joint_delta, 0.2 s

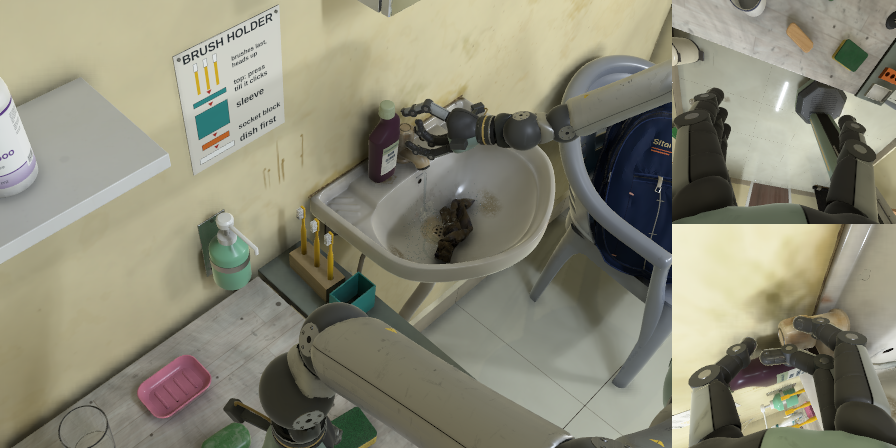R joints 72 65 -109 94 19 -21 -93, 719 -369 186, 94 14 -32, -32 -4 -95, 8, tips 0 -42 145, 23 19 145, 0 -16 121, -23 22 146. L joints -19 133 9 108 -62 33 -142, 458 445 339, 0 0 -100, 0 -100 0, 126, tips 0 76 145, 23 -74 147, 0 -74 147, -23 -74 147. Torso joints 861. Base. Camera 233 755 1259, 34 -57 -75, -85 -53 1

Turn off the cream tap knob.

R496487501479515513495501t500500500i500497502m500500501r500497498 L495502502496501501500500 B500500500
